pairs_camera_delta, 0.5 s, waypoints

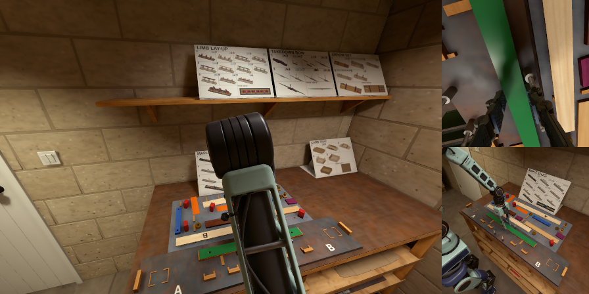R 132 414 659, 23 88 42, -23 -37 90, 37. Base. Camera 690, 0 -92 -39

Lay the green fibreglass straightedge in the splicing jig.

position x=+0 y=-1 z=-1 rotation rx=+0.0 ry=-0.1 rz=-0.1 grip=+11 | base forward=+0 left=+0 turn_left=+0.0
